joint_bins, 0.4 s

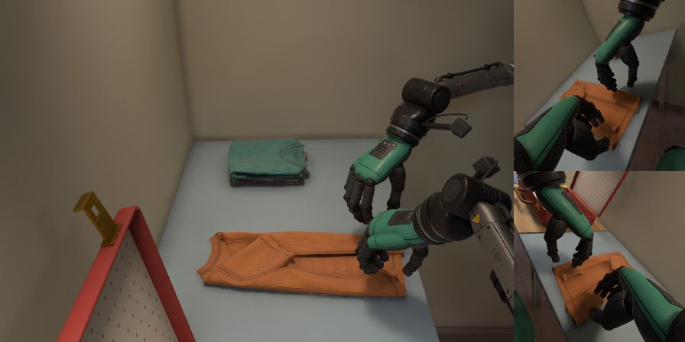R joints -33 47 7 138 47 -53 3, 313 -210 63, -3 14 -99, 90 44 3, 26, tips 15 27 124, 21 68 125, 4 68 125, -13 69 121, -27 71 109. L joints 53 29 -89 121 21 -63 62, 312 -93 59, -7 -14 -99, -79 62 -3, 27, tips 15 -26 124, 21 -68 125, 4 -68 125, -12 -69 122, -28 -71 110. Torso joints 292. Base. Camera 499 539 630, 3 -85 -53, -100 0 -5

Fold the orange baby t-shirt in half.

118 107 119 130 95 136 143 71 128 126 128 128 128 128 128 128 128 128 128 128 128 128 128 118 124 127 122 111 127 141 72 128 128 128 128 128 128 128 128 128 128 128 128 128 128 128 128 128 128 128
